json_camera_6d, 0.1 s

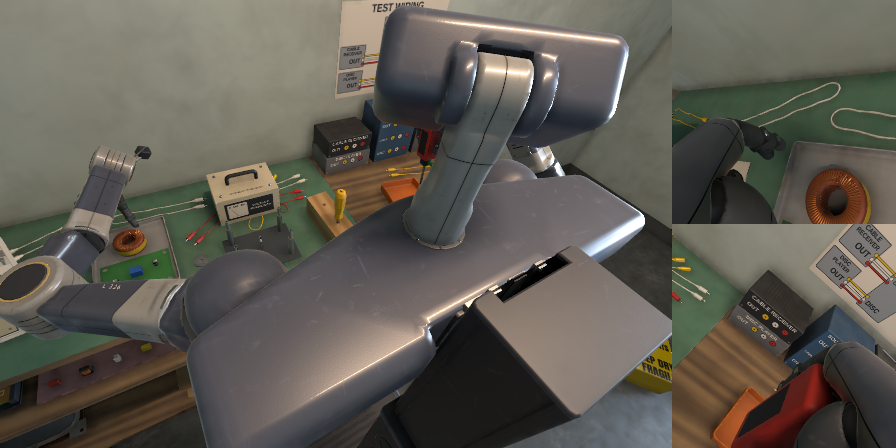R 241 -215 863, -7 68 73, -49 -66 57, 36, tips 17 13 124, 21 64 126, 4 64 126, -13 54 121, -28 56 109. L -566 -18 842, -7 68 73, 94 28 -17, 96, tips 15 11 123, 23 -105 125, 6 -105 125, -10 -40 66, -21 -39 60. Base. Camera 789, 8 -68 -73
{"right": {"position": [0.241, -0.215, 0.863], "rotation": [-0.871, 0.312, -0.379, -0.485, -0.665, 0.568], "gripper": 0.036, "thumb": [0.017, 0.013, 0.124], "index": [0.021, 0.064, 0.126], "middle": [0.004, 0.064, 0.126], "ring": [-0.013, 0.054, 0.121], "little": [-0.028, 0.056, 0.109]}, "left": {"position": [-0.566, -0.018, 0.842], "rotation": [0.321, -0.679, 0.661, 0.945, 0.279, -0.172], "gripper": 0.096, "thumb": [0.015, 0.011, 0.123], "index": [0.023, -0.105, 0.125], "middle": [0.006, -0.105, 0.125], "ring": [-0.010, -0.040, 0.066], "little": [-0.021, -0.039, 0.060]}, "base": [0.000, 0.000, 0.000]}

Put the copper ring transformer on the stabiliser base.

{"right": {"position": [0.241, -0.215, 0.861], "rotation": [-0.871, 0.312, -0.379, -0.486, -0.664, 0.568], "gripper": 0.021, "thumb": [0.020, 0.049, 0.115], "index": [0.020, 0.041, 0.118], "middle": [0.004, 0.051, 0.121], "ring": [-0.013, 0.054, 0.121], "little": [-0.028, 0.056, 0.109]}, "left": {"position": [-0.570, -0.005, 0.858], "rotation": [0.326, -0.675, 0.662, 0.942, 0.288, -0.169], "gripper": 0.096, "thumb": [0.015, 0.011, 0.123], "index": [0.023, -0.105, 0.125], "middle": [0.006, -0.105, 0.125], "ring": [-0.010, -0.041, 0.066], "little": [-0.021, -0.039, 0.060]}, "base": [0.000, 0.000, 0.000]}
